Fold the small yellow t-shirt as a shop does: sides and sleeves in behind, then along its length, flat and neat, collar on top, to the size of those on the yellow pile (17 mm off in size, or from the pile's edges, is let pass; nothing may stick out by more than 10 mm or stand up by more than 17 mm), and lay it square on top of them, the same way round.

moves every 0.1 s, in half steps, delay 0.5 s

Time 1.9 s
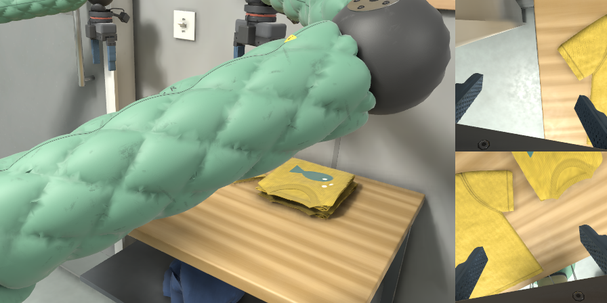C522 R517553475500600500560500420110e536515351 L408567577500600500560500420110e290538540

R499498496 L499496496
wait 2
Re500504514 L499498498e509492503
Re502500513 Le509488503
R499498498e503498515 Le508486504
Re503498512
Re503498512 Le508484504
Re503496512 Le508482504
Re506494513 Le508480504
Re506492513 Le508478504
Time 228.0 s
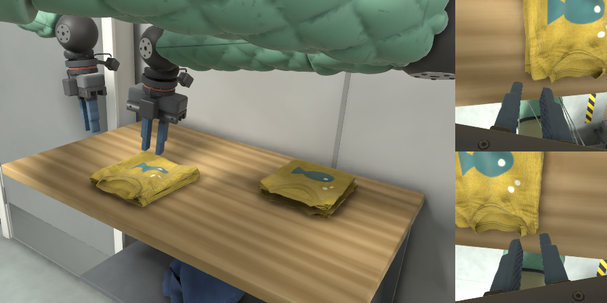C522 R465586458488599507591514462022e554508362 L426586483511599491569486429022e306495528

hold
R499496498502500499500
hold
hold
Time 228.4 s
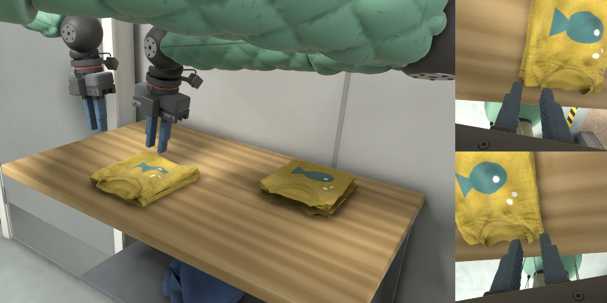C522 R466586461487599508582515445022e554509362 L429586485513599491581485443022e307496528

R503516518499500498494 L494498492500500500528
R506534538498500497500 L487496487
R507542548498500497500 L481496485
R504540548498500497494 L478496481
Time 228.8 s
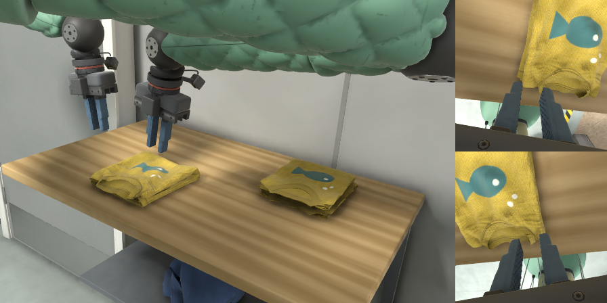C522 R466586461487599509582516444022e554509362 L429586485513599492582485444022e307496528

R500536543499500498494 L476496478
R496532538500500497496 L476494475
R494530538502500499497 L475494474
R490528536e477520543 L475496474
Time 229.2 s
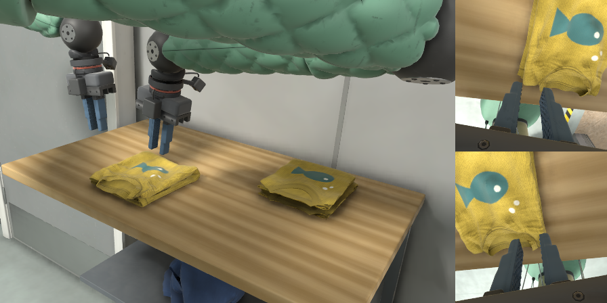C522 R467591466488599508582514444016e552511368 L428585484513599491582485445043e306496528

R488526537500500500497e477514545 L475496477
R485524537 L479496479
R482522536 L481496482
R480522533 L485496484
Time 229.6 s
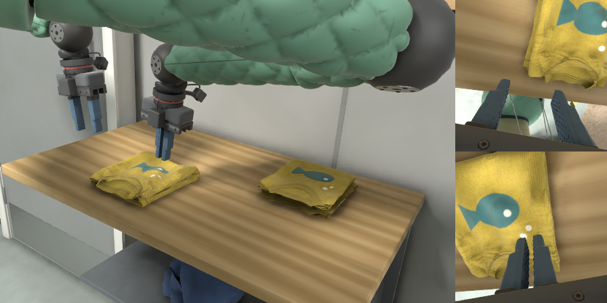C522 R467598475490599507582512444002e548516376 L423585480513599491582485444050e302496527

R487528520 L491496489
R495538504
R502538496
R500530497
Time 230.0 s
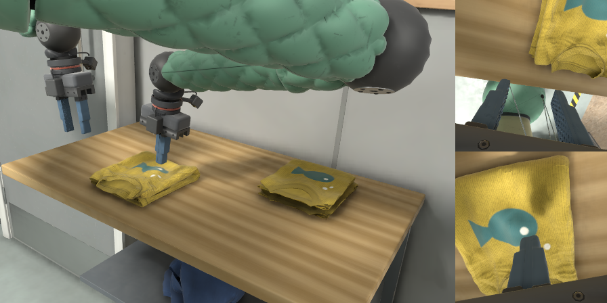C522 R464605483490599506582512444000e544518384 L418585475513599492582485444050e299497526

R499518498
R499512498 L499498498
hold
R500504497
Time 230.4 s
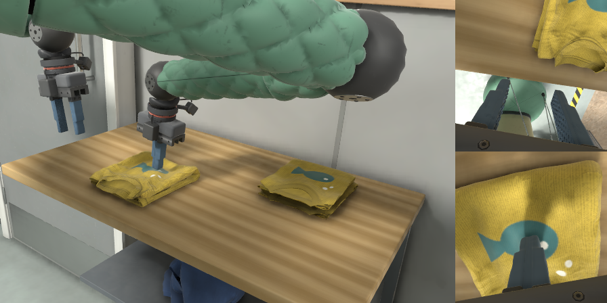C522 R462612487490599506582512444000e541523386 L417585474513599491582485444050e298497526

R500488497e499494506
R499470496e502484503 Le506496505
R493456488
R487452480
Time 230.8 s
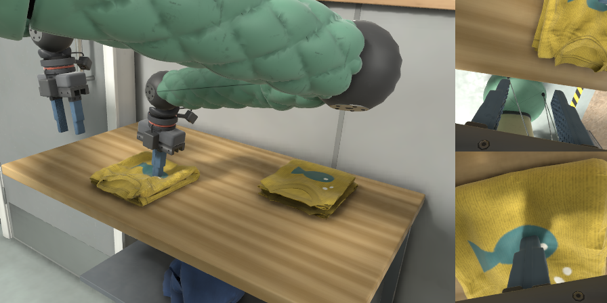C522 R462615487490599506582512444000e541524387 L417584474513599491582485444050e298497526

R482470473
R485496477
R491520485
R498534494
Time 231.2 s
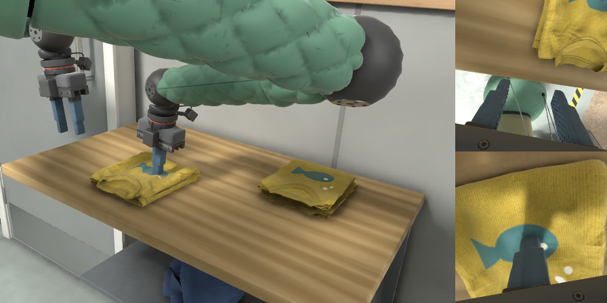C522 R462611487490599506582512444000e542521386 L417585474513599491582485444050e298496526

R500536497
R500530497e490516510
R499518496
R499510496
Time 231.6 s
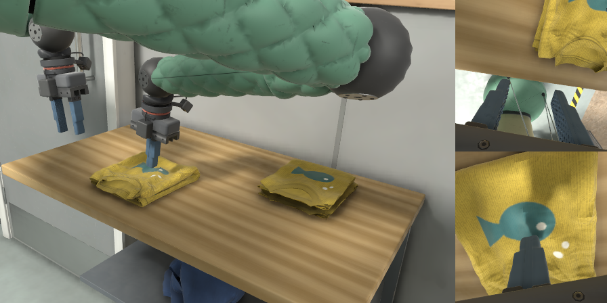C522 R459607483490599507582512444000e543521385 L416584474513599491582485444050e298496526

R500508497
R499504498
R499488498
R499470496
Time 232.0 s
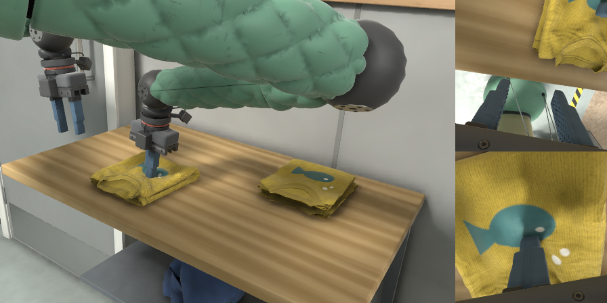C522 R459615482490599506582512444000e542524385 L417585474513599491582485444050e298496526

R495456486
R489454479
R486472473
R488494474
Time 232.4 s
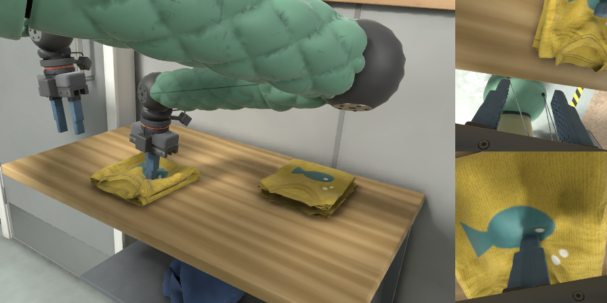C522 R459614482490599507582512444000e542524385 L417585474513599491582485444050e298496526

R491520482e495510504
R497534492
R499536498
R500528497
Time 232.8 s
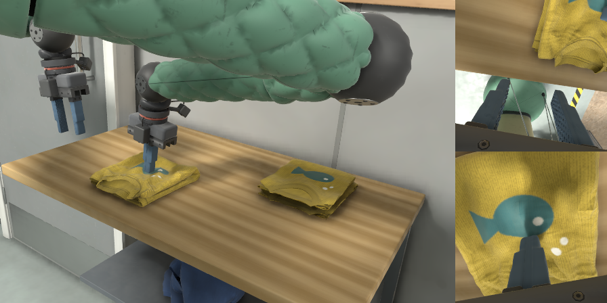C522 R457607480490599507582512444000e543521384 L417585474513599491582485444050e298496526

R500518497
R500512497
hold
R500504497
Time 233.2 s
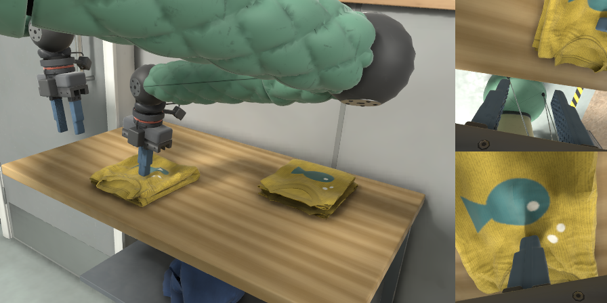C522 R456612477490599506582512444000e543523384 L417585474513599491582485444050e298496526

R502488499
R502470496
R504458482
R504456466
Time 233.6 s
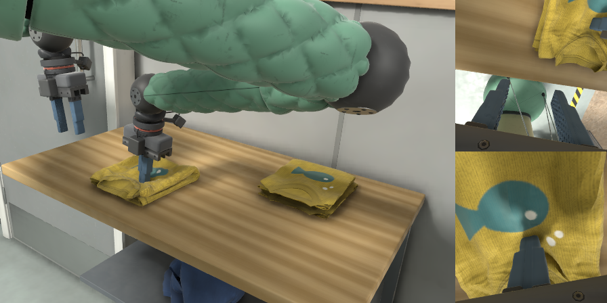C522 R456615477490599507582512444000e542525384 L417584474513599491582485444050e298496526

R505472461e514484479
R506494462
R505520476
R501534489
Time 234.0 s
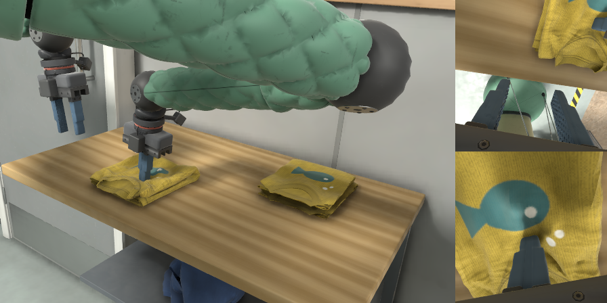C522 R456611477490599506582512444000e544523382 L417585474513599491582485444050e298496526

R500536497
R500528497
R500518497
R500510497
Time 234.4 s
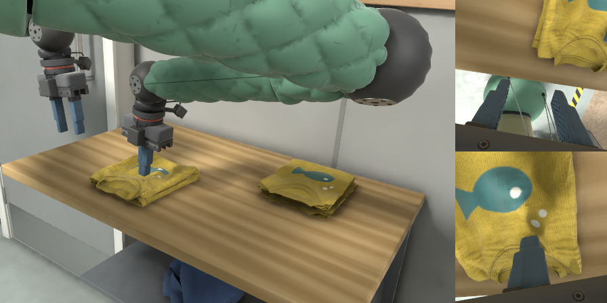C522 R457607470490599507582512444000e546521377 L417584474513599491582485444050e298496526

R500508497
R500504497
R500488497
R500468497e502484506
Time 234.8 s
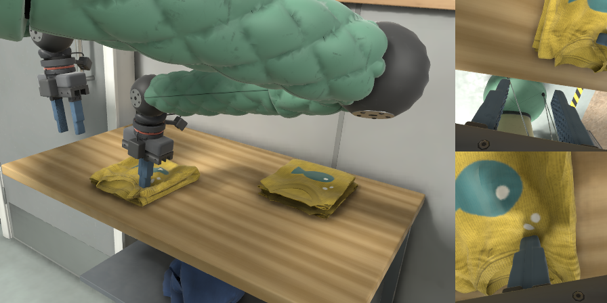C522 R457614470490599506582512444000e545525377 L417585474513599491582485444050e298496526

R500446493e508470501
R501430484
R503422465
R507426450
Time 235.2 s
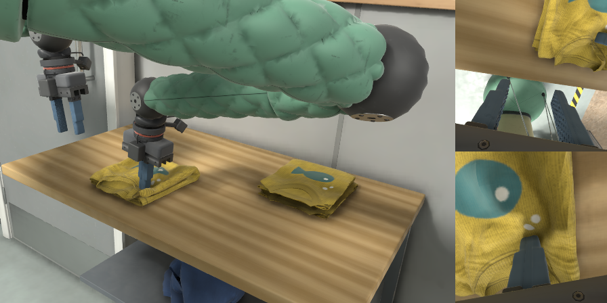C522 R457614470490599507582512444000e545525377 L417585474513599491582485444050e298496526

R505430438
R502436433e520466460
R497450440
R495462451
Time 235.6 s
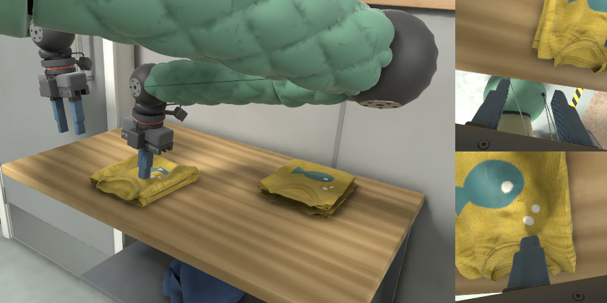C522 R458603468490599507582512444000e548518374 L417585474513599491582485444050e298496526

R492476463
R492484476
R495492486
hold
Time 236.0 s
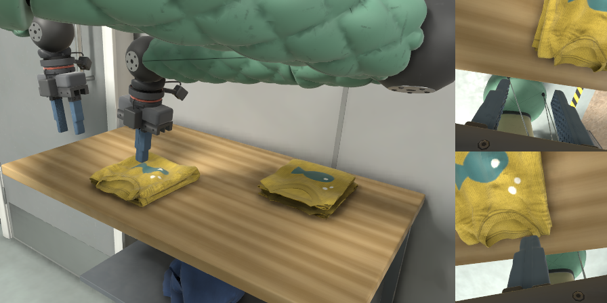C522 R458590456490599507582512444000e553510365 L417584474513599491582485444050e298496526

hold
hold
hold
R505514524
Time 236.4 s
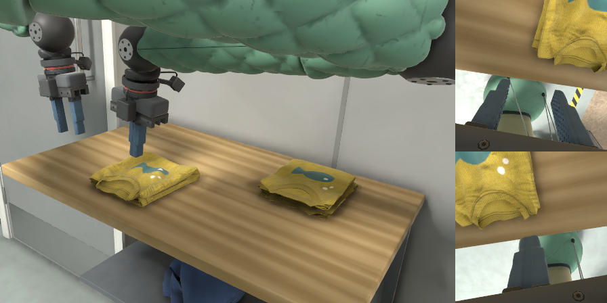C522 R457585449490599507582512444000e554509362 L417585474513599491582485444050e298496526

R511530547
R512538559
R511536557e483516541
R509534551
R507532545
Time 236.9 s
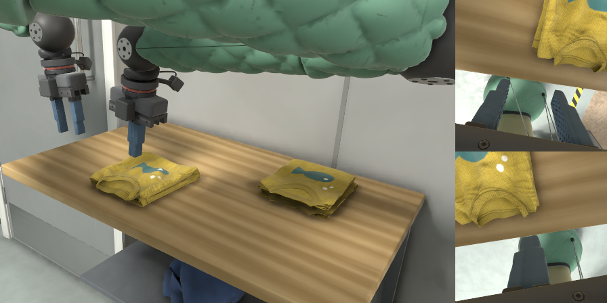C522 R457586451490599507582512444000e554510363 L417584474513599491582485444050e298496526

R506532541
R506530538
R505528536
R506530534
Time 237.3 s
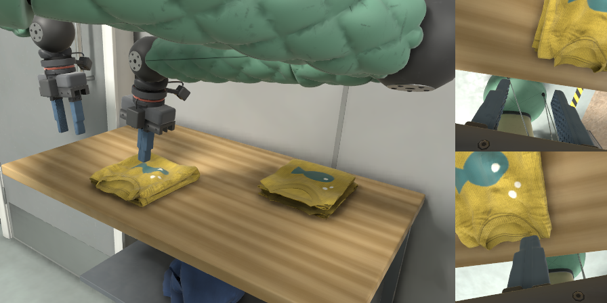C522 R460595463490599506582512444000e551513370 L417585474513599491582485444050e298496526

R503528530
R501528524e485514527
R501532514
R501538504
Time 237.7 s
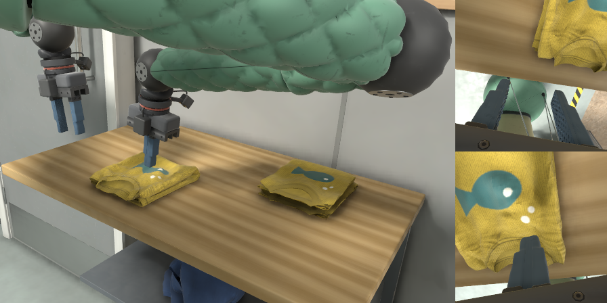C522 R461602471490599506582512444000e548517376 L417585474513599491582485444050e298496526

R500538497
R502530496
R500520497
R499514496
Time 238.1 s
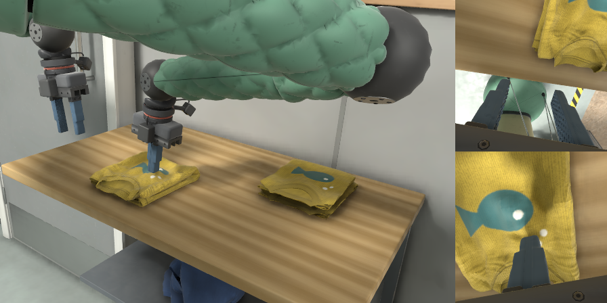C522 R462608477490599506582512444000e545520380 L417585474513599491582485444050e298496526

hold
R500512497
hold
R501508494
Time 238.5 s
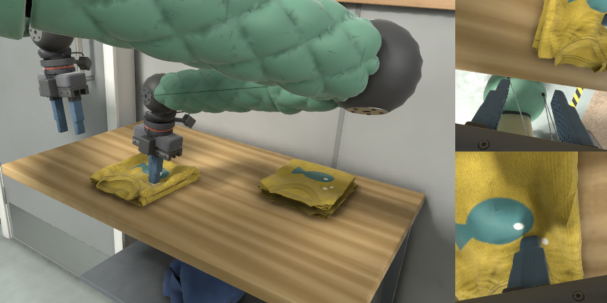C522 R462614477490599507582512444000e544524380 L417584474513599491582485444050e298496526

R501492494
R500472497e502484506
R505458506
R508452517
R510472520
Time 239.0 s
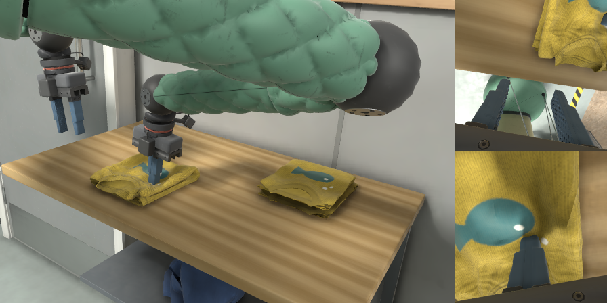C522 R462615477490599507582512444000e544524380 L417585474513599491582485444050e298496526

R510496520
R507520512
R502530503
R500534497
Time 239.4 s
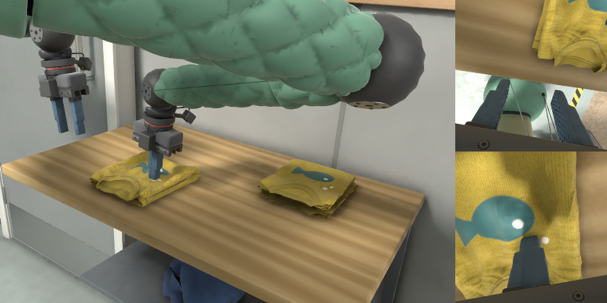C522 R462609478490599507582512444000e545520381 L417585474513599491582485444050e298496526

R500530497
R500522497
R500514497
hold
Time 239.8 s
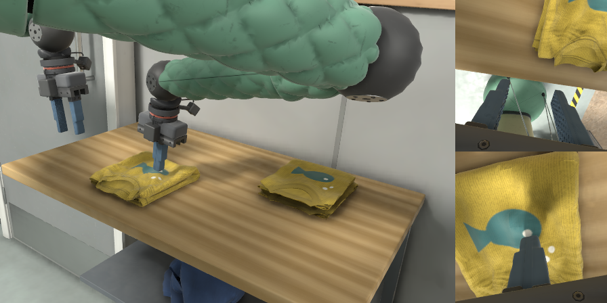C522 R464610482490599506582512444000e544522382 L417584474513599491582485444050e298496526

R500510497
hold
R500506497
R500490497e499494506
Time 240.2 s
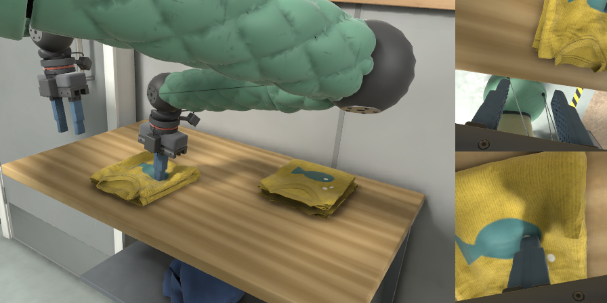C522 R464615482490599507582512444000e543524382 L417584474513599491582485444050e298496526

R502470499e502484506
R505456506e502480509
R508454517e500482510
R510472520e494492515
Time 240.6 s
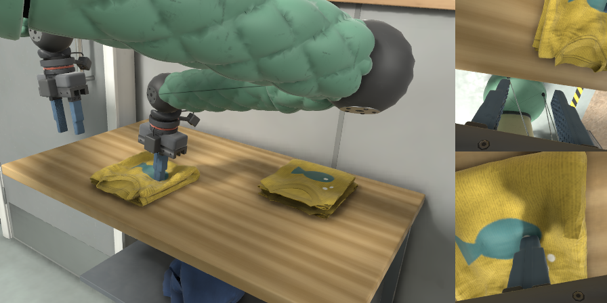C522 R464615482490599506582512444000e543524382 L417585474513599491582485444050e298496526

R510496520e489504519
R507518512
R502532503
R502534496
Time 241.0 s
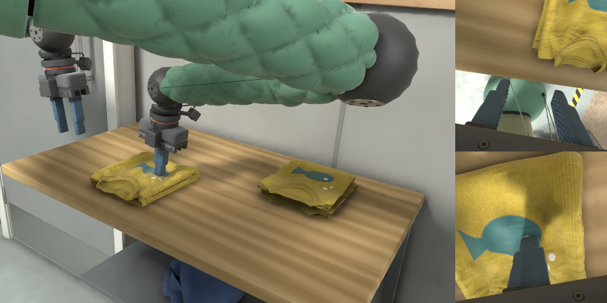C522 R465609483490599507582512444000e544520383 L417585474513599491582485444050e298496526

R502530496
R500520497
R500514497
hold
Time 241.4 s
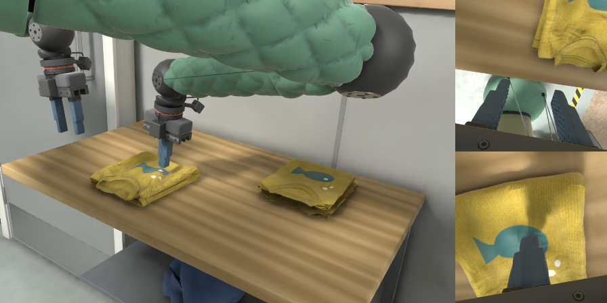C522 R466610487490599506582512444000e543521385 L417585474513599491582485444050e298496526

R500508497
hold
R500504497
R500488497 L507498502
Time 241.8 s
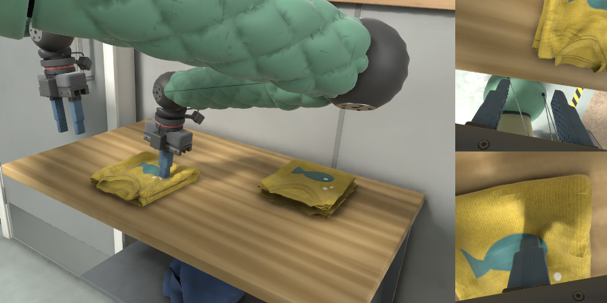C522 R466615487490599507582512444000e542524385 L417584474513599491582485444050e298496526

R500466497e502484506 L513500507
R500444493e507472502 L517502512
R500430487e511468494 L518502514
R500444477e510478490 L521500514
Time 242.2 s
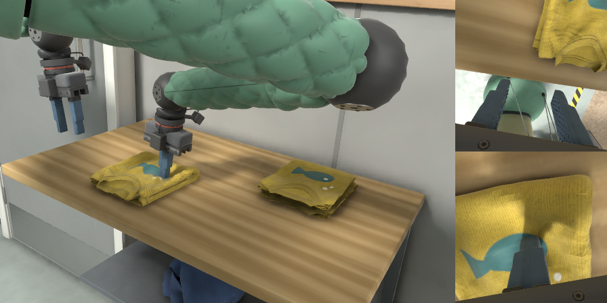C522 R466615487490599506582512444000e542524385 L417585474513599491582485444050e298496526

R501462469501500502500 L523502517
R501470459 L527504522
R503468455501500502500 L527504522
R502464450501500502500 L527504522
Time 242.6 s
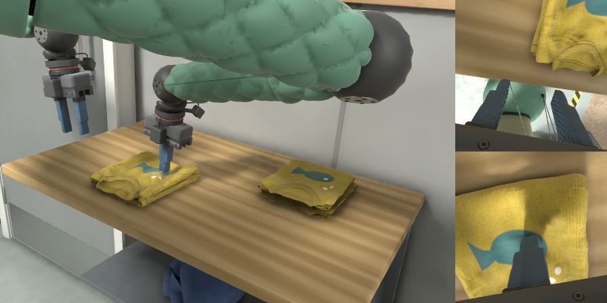C522 R466607487490599507582512444000e544518383 L419585477513599491582485445050e300496527

R501464446501500502500 L525504519
R501462446501500502500 L523504517
R502464450501500502500 L522502516e525504503
R501470459 L518502514e522502503
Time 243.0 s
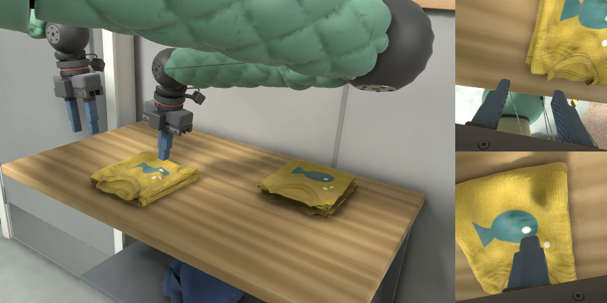C522 R467599480489599507582513444000e548515377 L424586481513599491582485444050e304497527

R500476467500500503500 L514500512e520500503
R500486480 L508500507
hold
R499498498
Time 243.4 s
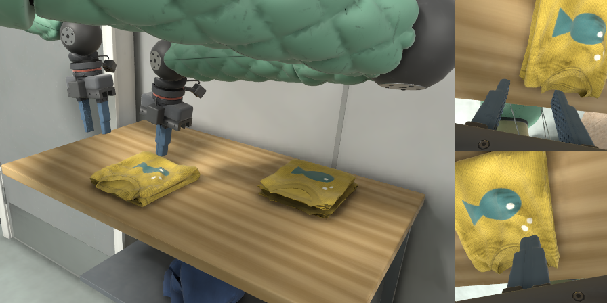C522 R467592470488599509582515444000e552512368 L429588486513599491582485444050e308497528

hold
R500498500500500500540 L499500498
R504510505500500500540 L505514504
R506524511501500502540 L512528509499500498500
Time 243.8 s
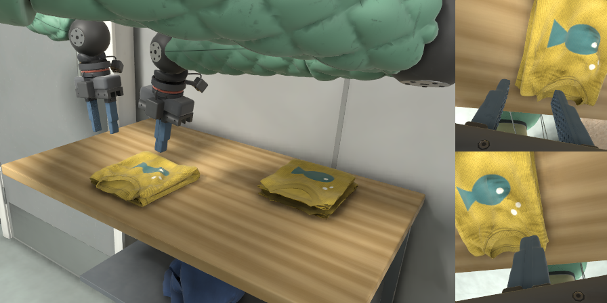C522 R467589464487599509582516444000e553510364 L432588488513599491582485444050e310497528

R507534515501500502540e494514515 L514536512
R508532517503500500525e492514516 L513536513
R507528515 L511532511
R506528511 L510532510500500497500
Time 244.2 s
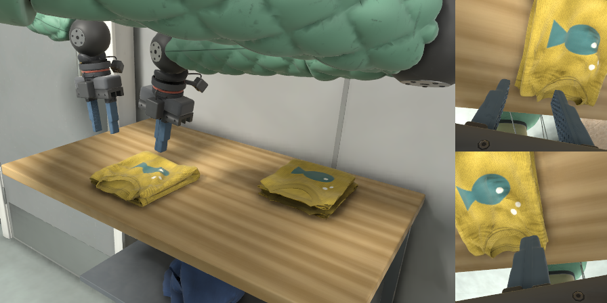C522 R468589465487599509582516444000e553511364 L432589488513599491582485444050e310497528

R505528509 L509530505
R503528508 L508528507
R504526505 L506526505e518512501
R502524503 L504526502
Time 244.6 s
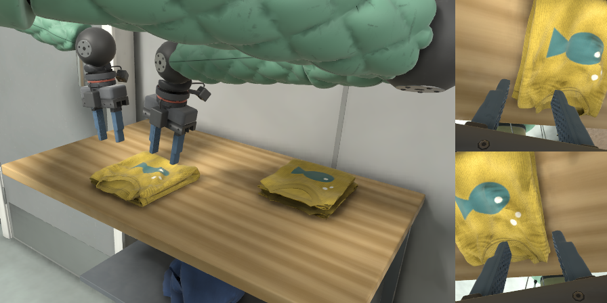C522 R469596468486599510581517445050e552514366 L435596491513599491582484445050e313502528

R501524502 L504524502
R500522500 L503522500
R498522501 L500520500
R498520501 L500518500
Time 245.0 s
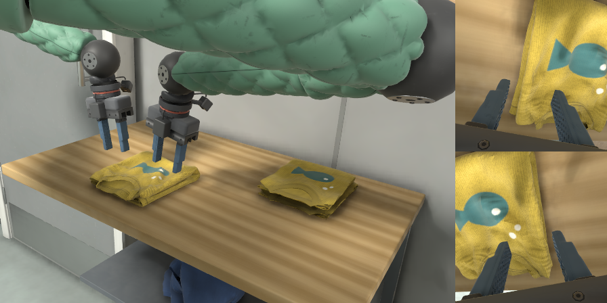C522 R470602470486599510581517444050e551517367 L437603493514599490581483445050e314505528

R498522501 L500518500
R500520500e493512510 L502518499
R500520500e493510513 L502518499
R502518499 L502516499
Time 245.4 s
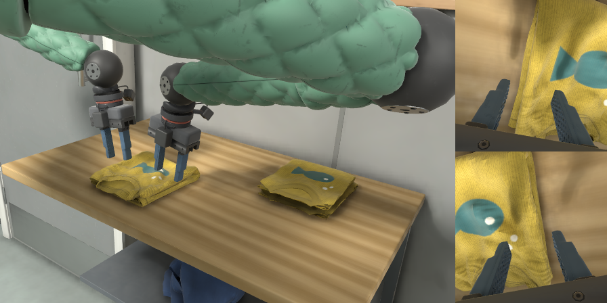C522 R471607471486599510581517444050e550520368 L438608493514599491581483445050e316508528

R500518497 L499514498
R499514498 L499510498
R499508498 L499506498
hold
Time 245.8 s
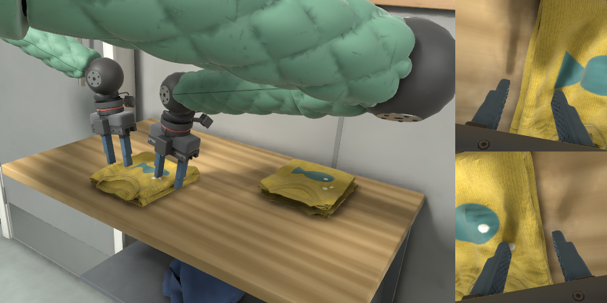C522 R471612472486599510581517445050e550522368 L438613494514599491581483445050e317510527

R500502497500500500500
hold
hold
hold
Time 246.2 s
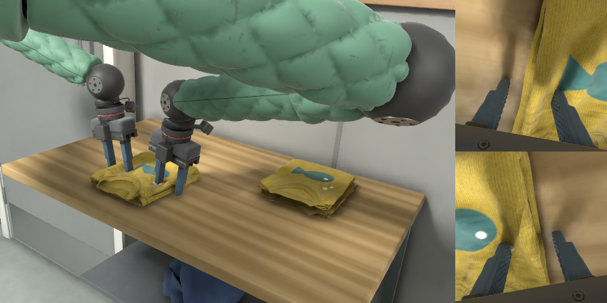C522 R471616472486599510581517445050e549523369 L438616494514599491581483444050e317512527

hold
L499500498
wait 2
R499502498500500500497 L500500497500500500497
R497500500 L503500498
hold
R496502501499500498497 L502498496500500500497
R496500501 L504498495
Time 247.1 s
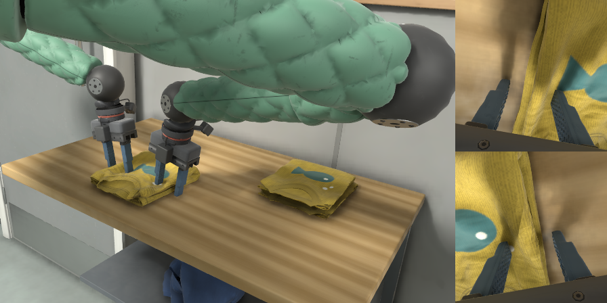C522 R471616472485598510581518445050e549524368 L438616494514599491581483445050e317512527

R497500500499500498497 L504498495500500500497
R497500500 L502498496
R497500500500500500497 L502498496500500500497
R496500501 L502498496
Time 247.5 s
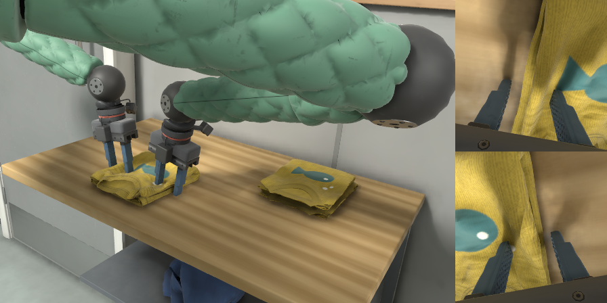C522 R470616472485598510581518445044e549524369 L439616494514599490581483445045e318512527

R497502500502500499497 L502498496500500500497
R494500499 L502496496
R496500498499500498497 L502498496502500499497
R496500501 L504498495
